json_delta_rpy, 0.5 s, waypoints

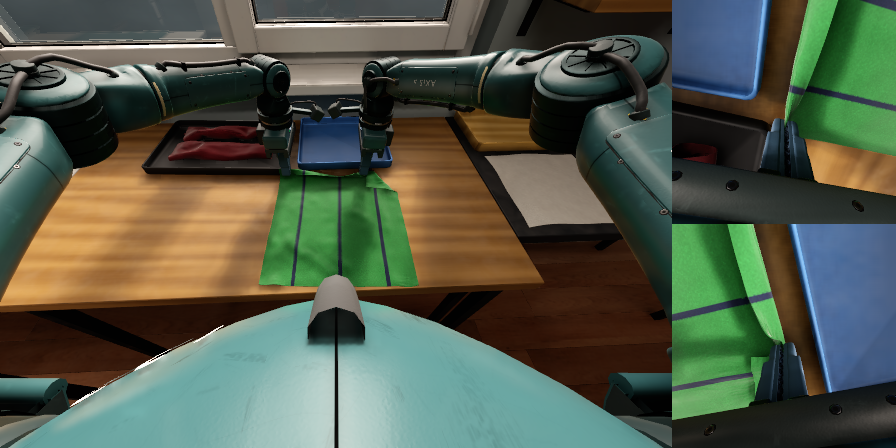R 598 -69 31, 0 8 -100, 100 0 0, 2. L 593 123 34, -1 0 -100, -100 -1 1, 2. Base. Head 0 52. Camera 105 0 432, 62 0 -78, 0 -100 0

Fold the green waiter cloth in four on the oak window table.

{"right": {"position": {"x": 5.9, "y": 0.3, "z": -5.3}, "rotation": {"roll": 0.0, "pitch": -0.1, "yaw": 0.0}, "grip": 0.00}, "left": {"position": {"x": 6.2, "y": -0.7, "z": -5.3}, "rotation": {"roll": 0.0, "pitch": -0.1, "yaw": 0.0}, "grip": 0.01}}
